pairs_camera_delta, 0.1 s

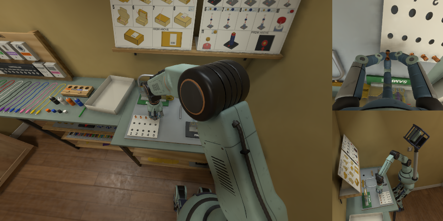R -65 38 729, 0 59 81, -89 -37 27, 7, tips 0 -12 145, 10 6 145, -9 5 145. Base. Camera 665, 0 -60 -80

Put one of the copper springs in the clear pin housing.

position x=+17 y=-22 z=-36 grip=-7 thumb thumb_x=+0 thumb_y=+9 thumb_z=-5 index index_x=-13 index_y=-7 index_z=-8 middle middle_x=+13 middle_y=-7 middle_z=-8 | base forward=+0 left=+0 turn_left=+0.0
